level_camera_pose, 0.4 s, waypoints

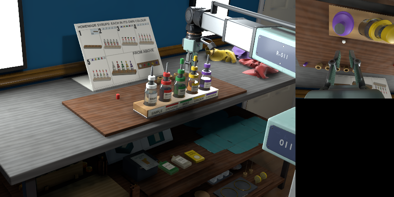R 210 472 1461, 0 100 -1, -65 0 -76, 25. Base. Camera 588, 2 39 92, 100 -5 0
R552618615500600499435500424025 B500500500

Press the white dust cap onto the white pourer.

R553632616500600500435500424025
